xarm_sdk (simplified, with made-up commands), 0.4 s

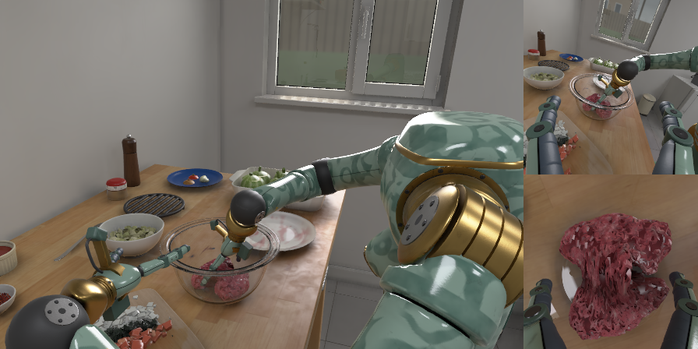R 400 -143 40, 35 -11 -93, -32 -95 -1, 83, tips 0 -57 93, 0 55 93. L 394 124 232, 3 -100 -7, -98 -4 21, 83, tips 0 50 96, 0 -49 97. Camera 132 518 500, 26 -91 -33, -96 -28 3
right.set_servo_cartesian([399.5, -142.6, 40.0, -179.7, -21.2, -18.5])
right.set_gripper_position(850)
right.move_thumb(0.0, -56.8, 92.5)
right.move_index(0.0, 55.1, 93.3)
left.set_servo_cartesian([394.4, 124.1, 232.0, 107.5, -77.3, -15.5])
left.set_gripper_position(850)
left.move_thumb(0.0, 49.7, 96.4)
left.move_index(0.0, -49.4, 96.7)

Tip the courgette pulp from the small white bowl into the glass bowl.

right.set_servo_cartesian([398.6, -142.2, 54.3, -179.7, -21.2, -18.5])
right.move_thumb(0.0, -55.5, 93.2)
right.move_index(0.0, 55.6, 93.1)
left.set_servo_cartesian([394.5, 124.2, 232.1, 107.4, -77.4, -15.4])
